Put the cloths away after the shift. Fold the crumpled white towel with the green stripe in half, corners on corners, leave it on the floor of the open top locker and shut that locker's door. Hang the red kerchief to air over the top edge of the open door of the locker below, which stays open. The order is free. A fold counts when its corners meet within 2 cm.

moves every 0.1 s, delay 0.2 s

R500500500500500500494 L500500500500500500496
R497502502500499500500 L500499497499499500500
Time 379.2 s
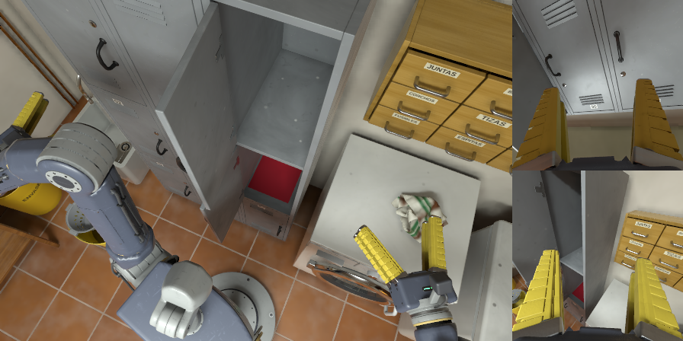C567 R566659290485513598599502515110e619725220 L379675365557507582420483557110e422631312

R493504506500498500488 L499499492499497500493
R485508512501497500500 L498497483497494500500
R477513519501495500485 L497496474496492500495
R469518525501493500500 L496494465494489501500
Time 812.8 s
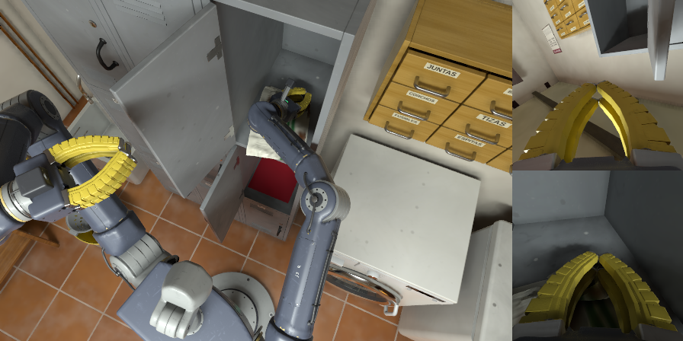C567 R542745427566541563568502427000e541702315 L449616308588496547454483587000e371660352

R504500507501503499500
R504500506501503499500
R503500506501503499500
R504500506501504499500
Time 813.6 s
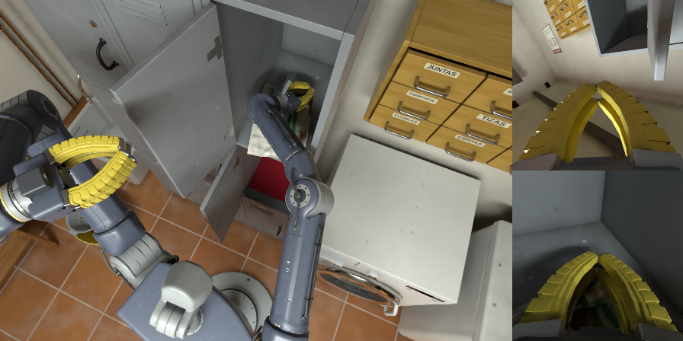C567 R545745433572538558562502421000e533709319 L449616308588496547454483587000e371660352

R500500502
hold
hold
hold
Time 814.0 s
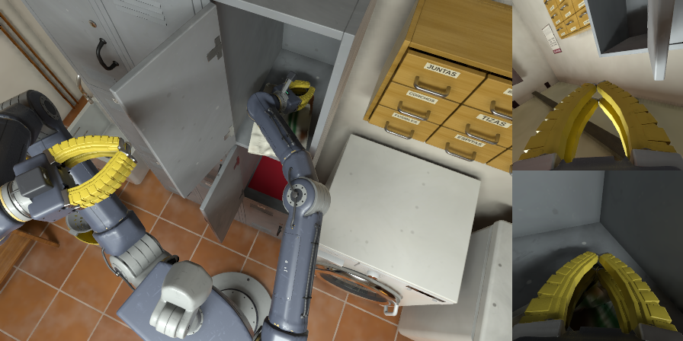C567 R545745433573537557561502421000e532710320 L449616308588496547454483587000e371660352

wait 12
R500499499
R499497499
R499495499500499499500
R498493499
R497491498501498499500
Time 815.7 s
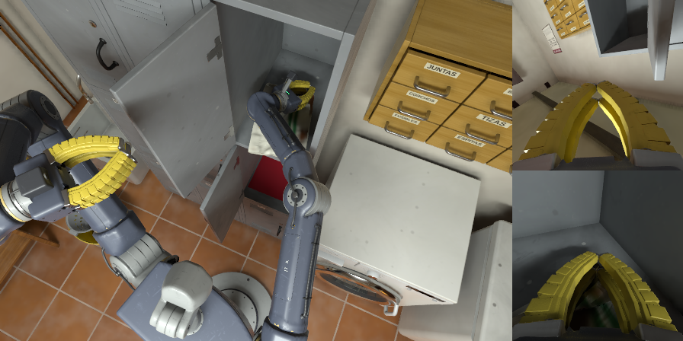C567 R545744433573537557561502421000e532709319 L449616308588496547454483587000e371660352

R496490498
R495490497500497500500
R494490496500496500500
R493490494501495499500
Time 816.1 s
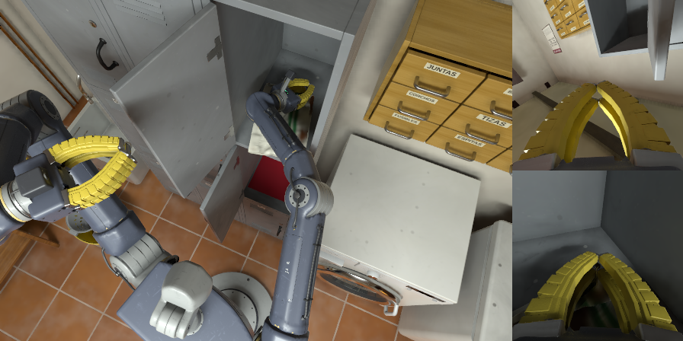C567 R543740432572536560564502423000e533705318 L449616308588496547454483587000e371660352

R491491493501495499500
R489491493500494500500
R489491493500494500500
R490492494500495500500
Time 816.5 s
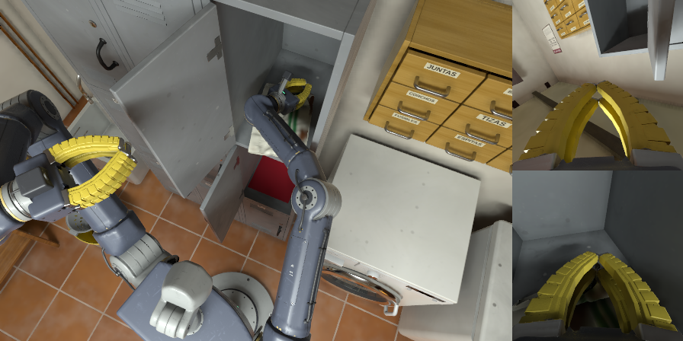C567 R539736429567535565569502428000e538699315 L449616308588496546454483587000e371660352

R492493495501496500500
R494495496500497500500
R497497497500497500500
hold
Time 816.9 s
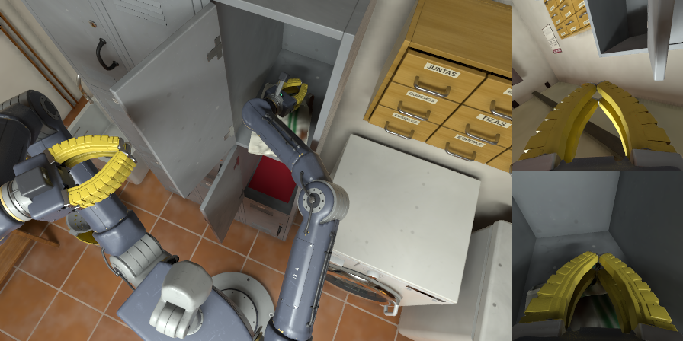C567 R536733427563534570574502433000e540695312 L449616308588496546454483587000e371660352

hold
hold
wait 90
R500501501500501500500
R501503501
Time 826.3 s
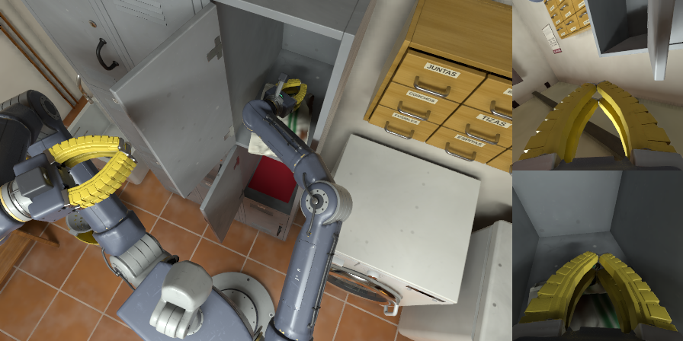C567 R536733427562534571575502434000e541695312 L449616308588496547454483587000e371660352

R503505502499502500500
R505507503499503501500
R505509504498503502500
R506510504498503502500
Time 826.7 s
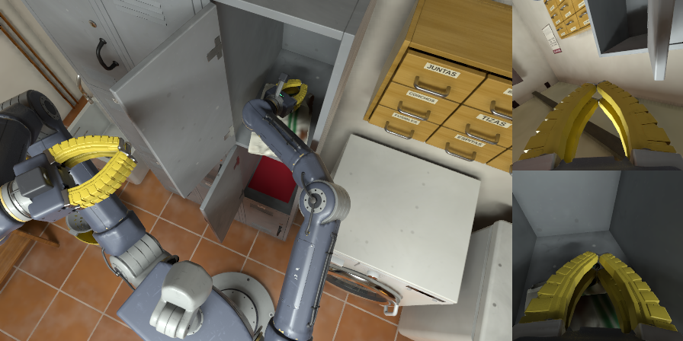C567 R537734428564535569573502432000e540697313 L449616308588496547454483587000e371660352

R506510504499504501500
R505510504499504501500
R504510503499503501500
R505510502499502501500
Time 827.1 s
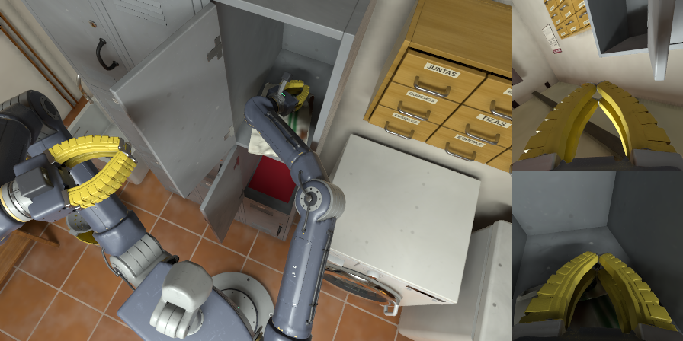C567 R539739430566538564569502428000e538701315 L449616308588496547454483587000e371660352

R503509502499502501500
R502509502
R502509502500502500500
R505507502500502500500
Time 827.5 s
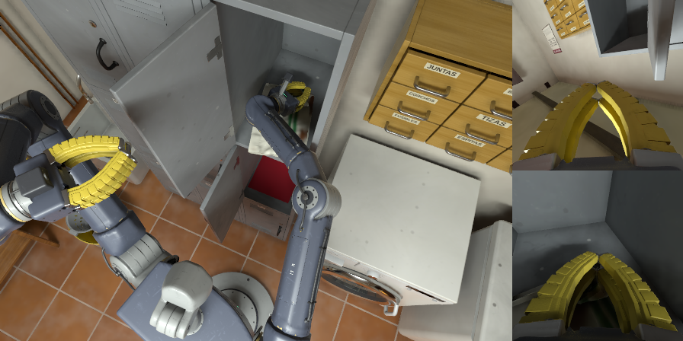C567 R540743430567540562567502426000e537704317 L449616308588496547454483587000e371660352

R505505502500502500500
R506503502500503499500
R508502504501503499500
R508501505501503499500
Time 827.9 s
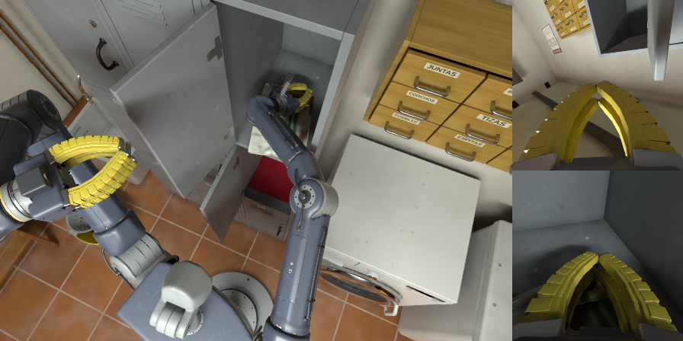C567 R543745431570540560565501424000e535706318 L449616308588496547454483587000e371660352

R510500504501503499500
R510499504502503498500
R510498505502503497500
R510497505502503497500
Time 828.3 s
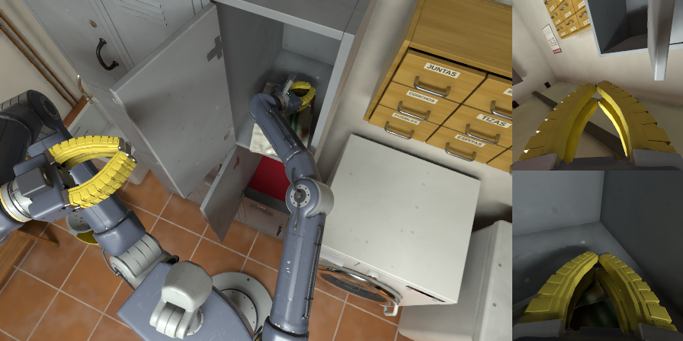C567 R547745433573537557561502421000e533709319 L449616308588496547454483587000e371660352

R508496504502502498500
R507495503502502498500
R504493502
R501492500501500498500
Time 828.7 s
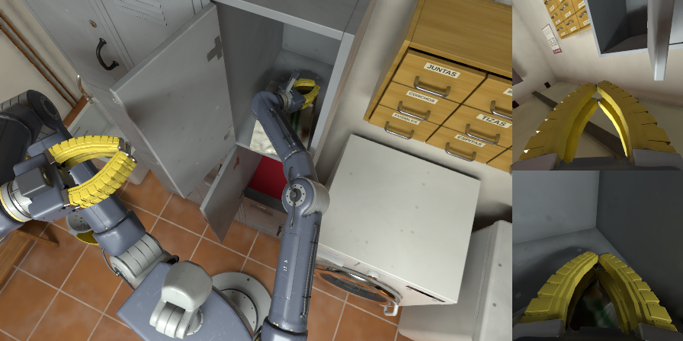C567 R550743435576533555558502419000e531712321 L449616308588496547454483587000e371660352

R498490498
R495491497500499499500
R492491497500497500500
R490492496500496501500
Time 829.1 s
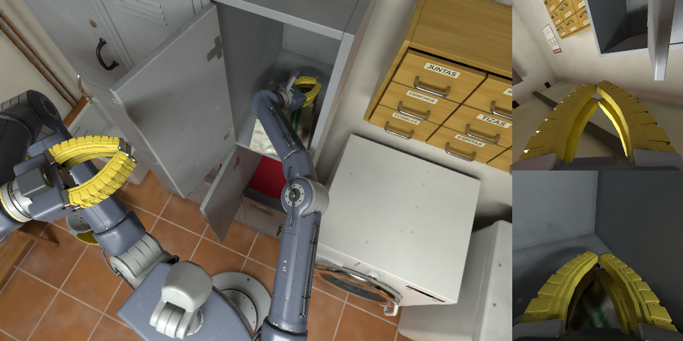C567 R550740434577531556559501419000e531709320 L449616308588496547454483587000e371660352

R489493494500496501500
R487494494499495501500
R487493494499495501500
R488493494499495501500
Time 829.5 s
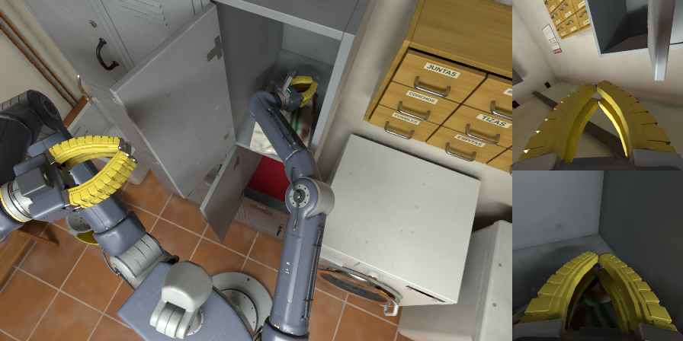C567 R545737432573532561564502423000e534704317 L449616308588496546454483587000e371660352

R488494495499495501500
R490495496499496501500
R493497497
R495498499500498500500
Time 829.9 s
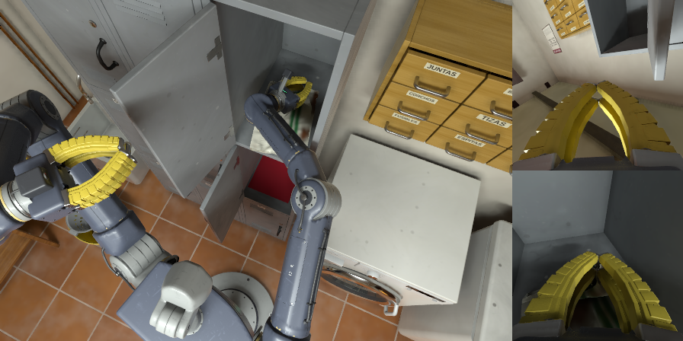C567 R540734430568534565569502427000e537699315 L449616308588496546454483587000e371660352

R497499500
hold
hold
hold
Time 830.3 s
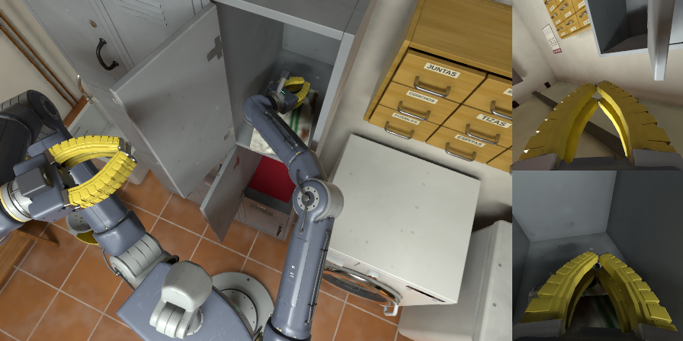C567 R539734430567534566570502429000e537698315 L449616308588496547454483587000e371660352

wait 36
R501501500500501500500
R503502500
R505503501500502500500
R507504502500503500500
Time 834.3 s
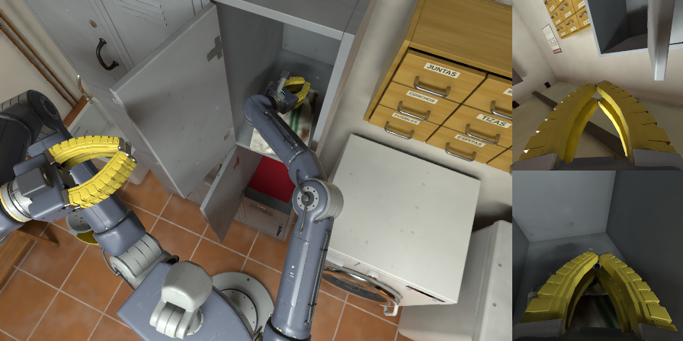C567 R539734430567534566569502428000e537699315 L449616308588496547454483587000e371660352

R508506503500503500500
R509507503501504499500
R511508503501504499500
R511507504500504499500
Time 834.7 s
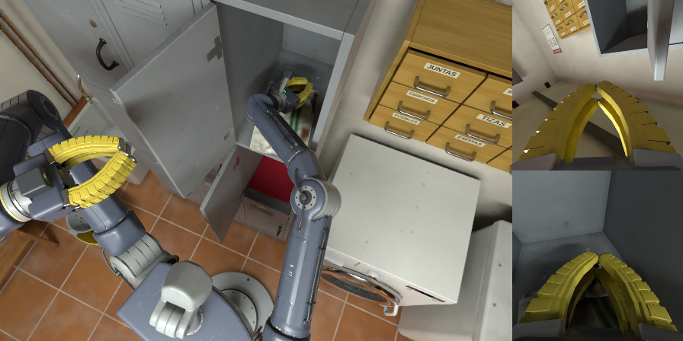C567 R543736431570533563566502425000e536701316 L449616308588496547454483587000e371660352

R510506504500504500500
R509507503501504500500
R509507503501503499500
R509506503500503499500
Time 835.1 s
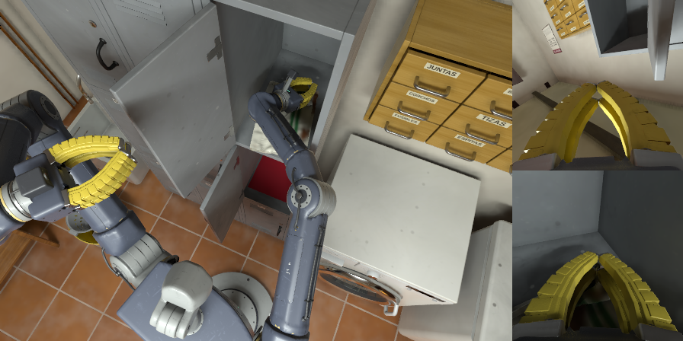C567 R547739432574533559561502421000e534706318 L449616308588496547454483587000e371660352

R507505504
R506505504501502500500
R507506504
R507505504501502499500
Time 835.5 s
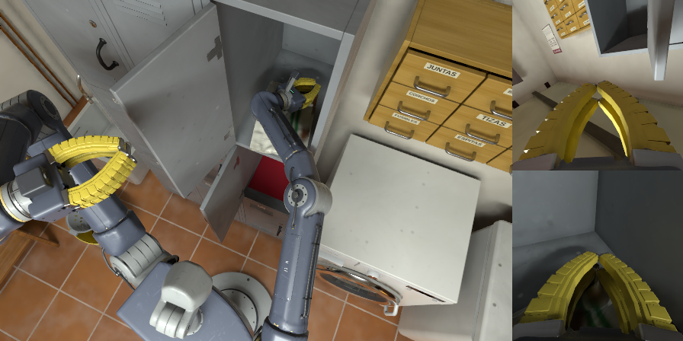C567 R550742434576532556559502419000e532709320 L449616308588496547454483587000e371660352

R506504503
R504505503500501499500
R504503502
R502502502
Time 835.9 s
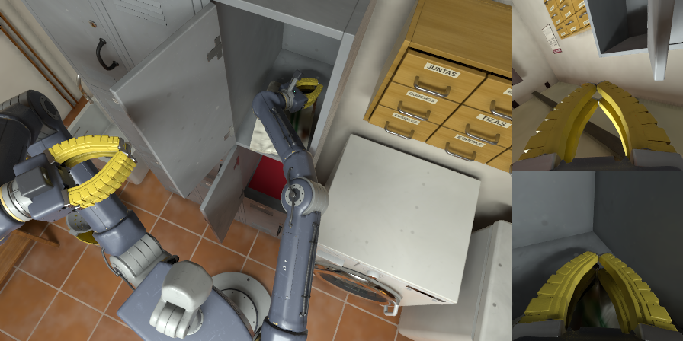C567 R553744435578531555557502418000e531713321 L449616308588496547454483587000e371660352

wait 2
R500500500
hold
R501500500500501500530
hold
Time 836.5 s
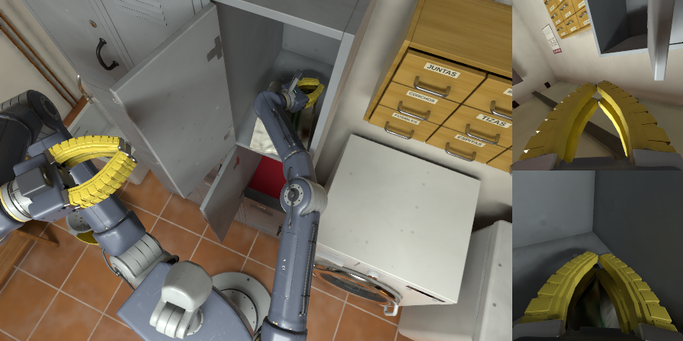C567 R553744436578531555557502418000e531714321 L449616308588496547454483587000e371660352

hold
hold
hold
hold
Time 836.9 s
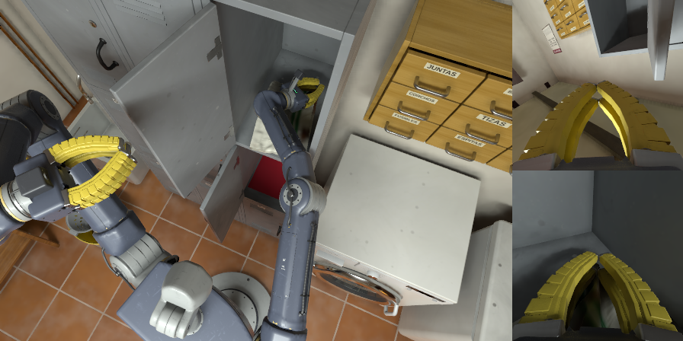C567 R554744436578531554556502417013e530714321 L449616308588496547454483587000e371660352

hold
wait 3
R499499500
R499498500
R499495500
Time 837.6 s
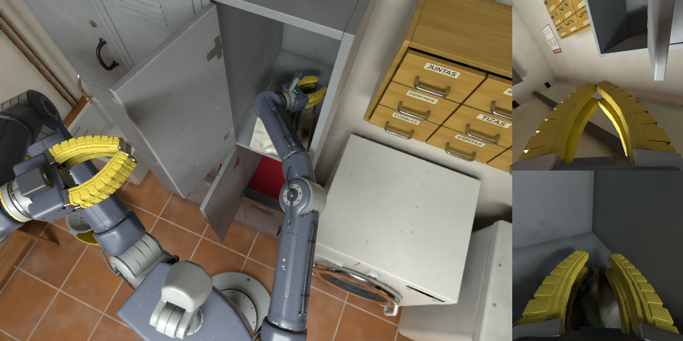C567 R554744436578531554556502417032e530714321 L449616308588496547454483587000e371660352

R499493499
R499492499
R498491499500499500508
R497490499
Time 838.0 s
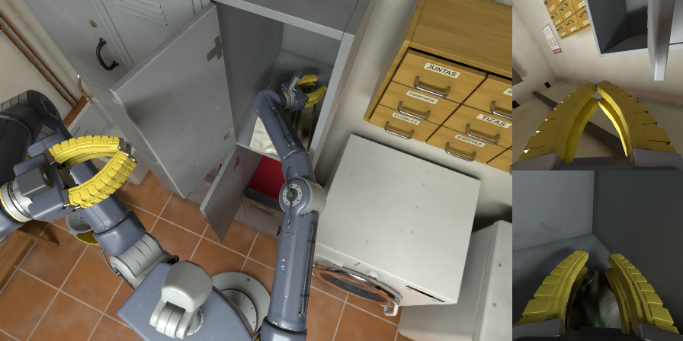C567 R553742435578531554556501417032e530713321 L449616308588496547454483587000e371660352

R495490498500498501518
R492491497500497501500
R490491495499496501514
R487491494499495501500
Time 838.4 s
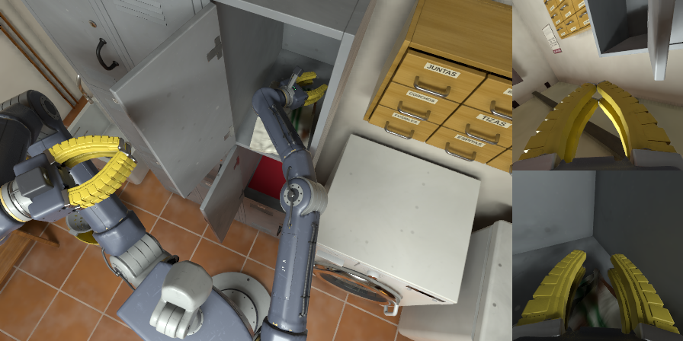C567 R551738435577531556558502419051e531708320 L449616308588496547454483587000e371660352

R485491493499494501510
R485491493499494501500
R485491493499494501500
R486492494499494501500
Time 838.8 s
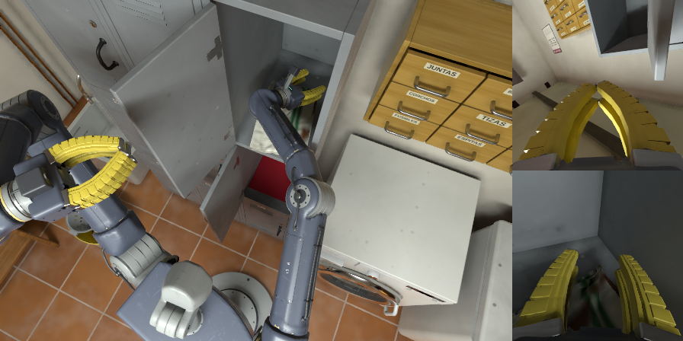C567 R546734432572533561564502423071e535701316 L449616308588496546454483587000e371660352

R489494495500495501500
R492495496500496501500
R495497498
R498499499499499500500
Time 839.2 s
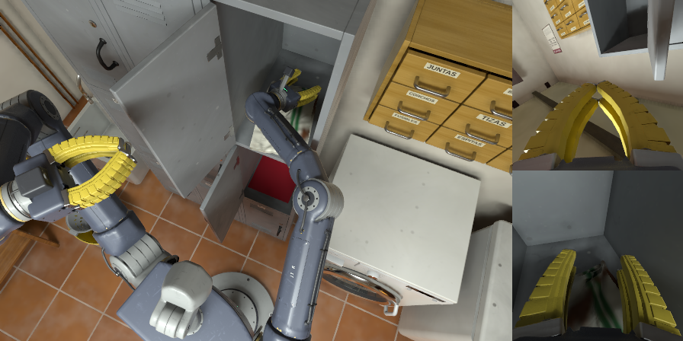C567 R540731430567534566570502429071e538697314 L449616308588496546454483587000e371660352

hold
hold
hold
R498499497500499500504
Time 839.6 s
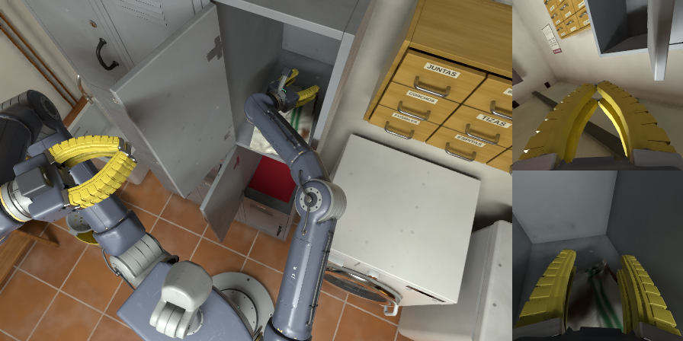C567 R539731429566534567571502430071e538696313 L449616308588496547454483587000e371660352

R496498494499497501509
R492496488498494501500
R489495483498492502514
R486493479497490502500
R485493476496489503500
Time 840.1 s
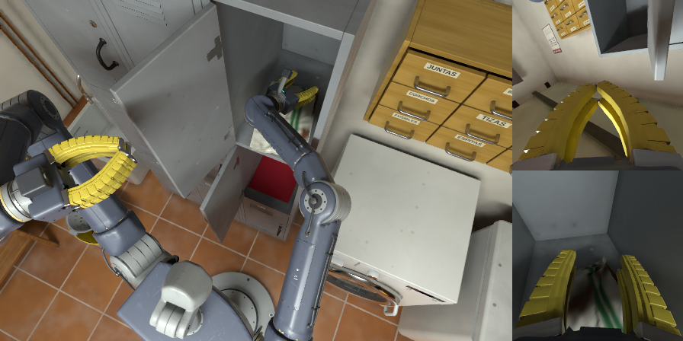C567 R537730426561536570575501434074e544692310 L449616308588496546454483587000e371660352

R484492473496489503500
R484493471495490503500e521482479
R484493470495491503500e518482479
R485494468494492503500
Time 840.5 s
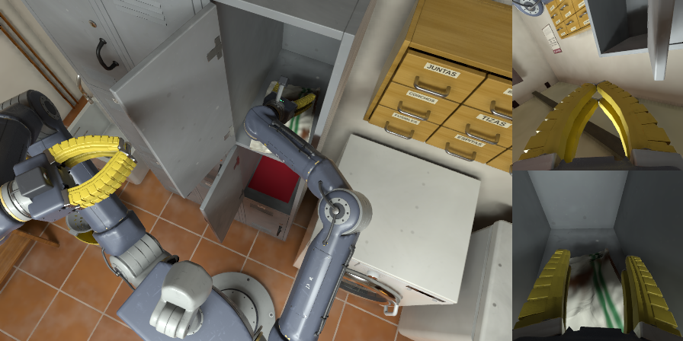C567 R530727415548542577584501446086e554684301 L449616308588496546454483587000e371660352

R486495466494493503500
R487495465494494503500
R487495466494496503500
R488495468493497503500
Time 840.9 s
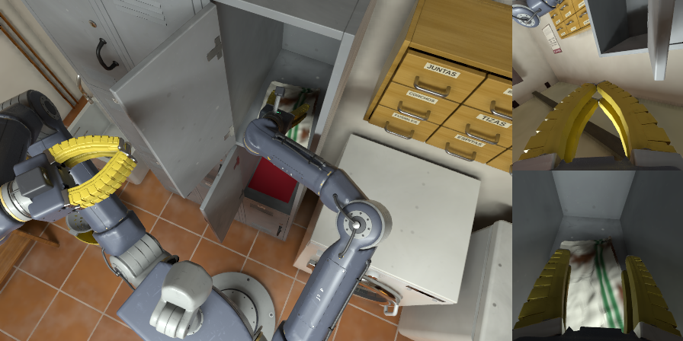C567 R524724401538549578590501456086e561678293 L449616308588496546454483587000e371660352

R490496471494498503500
R492496473494499503500
R493497475495500502500
R494496477495501502500
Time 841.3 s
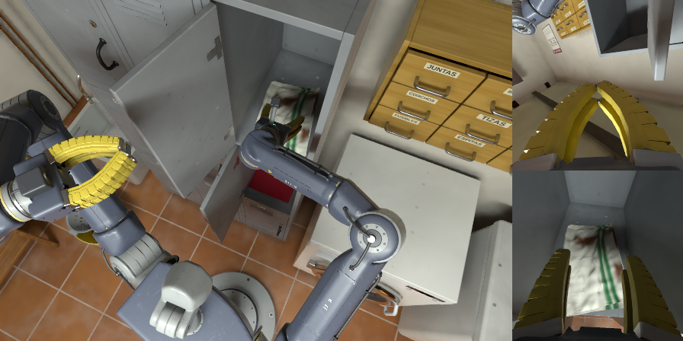C567 R519722388532557576592502460086e564673287 L449616308588496546454483587000e371660352

R495497480495502502500
R496498483496502502500
R497498488497501501500
R498498492
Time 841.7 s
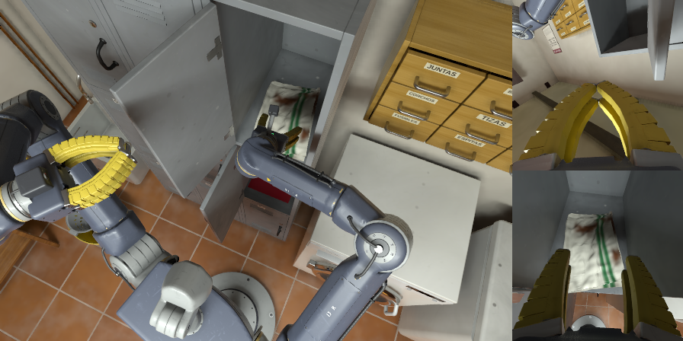C567 R517721380532562572591502459086e564671284 L449616308588496546454483587000e371660352

hold
hold
hold
R502502500500501500460
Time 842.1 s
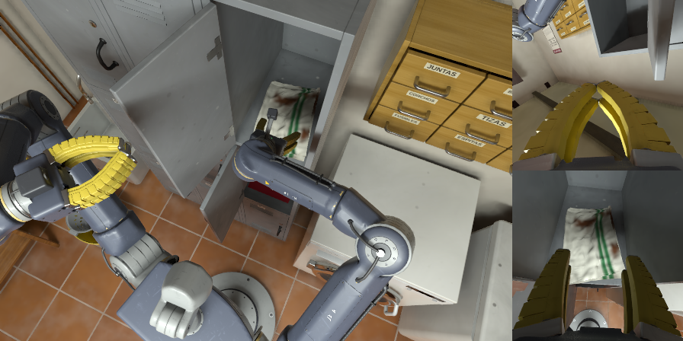C567 R515720376532564570591501458086e564669282 L449616308588496547454483587000e371660352

R503504501500502500460
R505506502500503499460
R507508502501505499460
R509510502501506499460
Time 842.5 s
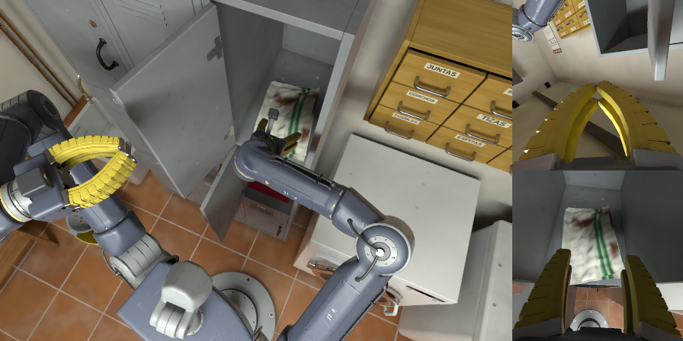C567 R517721377534564569590501456074e563669283 L449616308588496547454483587000e371660352

R510512502501507499460
R510513503501507499460
R510513503501507499464
R511513503501507499500
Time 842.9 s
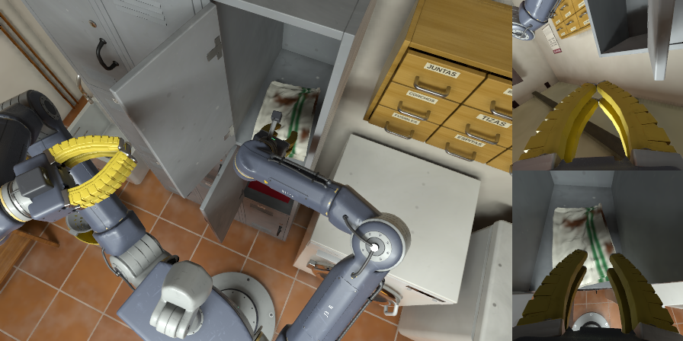C567 R521726378541562567585501447023e562670285 L449616308588496547454483587000e371660352

R511513502502507499500
R511513502502507498500
R510512503501507498500e491500506
R510512502500506499500
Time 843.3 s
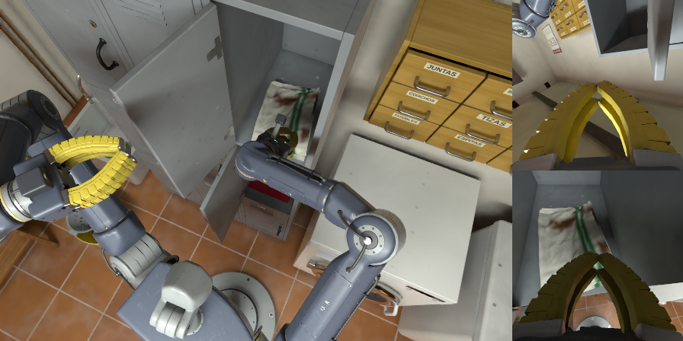C567 R525732379549560564579500439000e560672288 L449616308588496547454483587000e371660352

R508512501501505499500
R508512500
R506511500500502500500
R506511499
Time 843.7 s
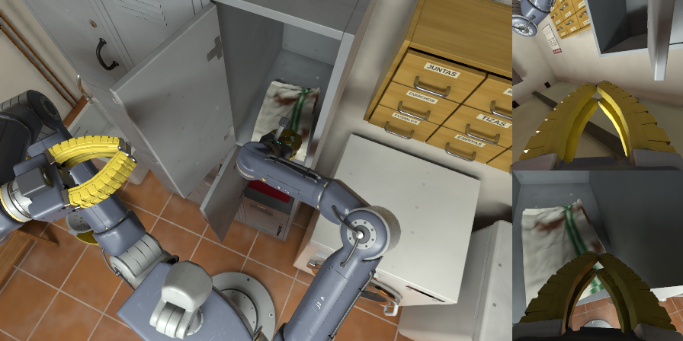C567 R529737379554559561575500434000e558673290 L449616308588496547454483587000e371660352

R505510499
R504509499
R503508499
R501508499
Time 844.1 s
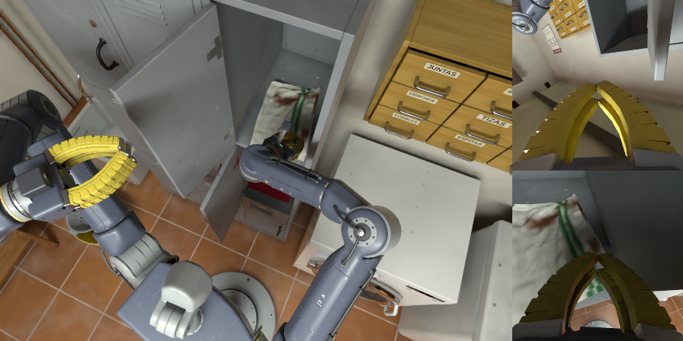C567 R531741379554559560574500433000e560675291 L449616308588496547454483587000e371660352

R500507500
R500506500
R500505500
R500503500
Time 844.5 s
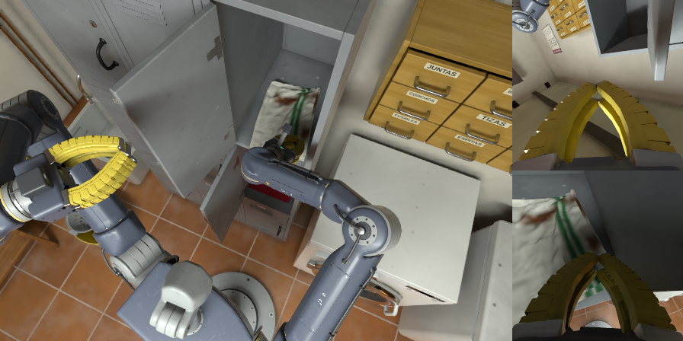C567 R532744379554559560574500433000e560676292 L449616308588496547454483587000e371660352

R500502500
hold
hold
hold
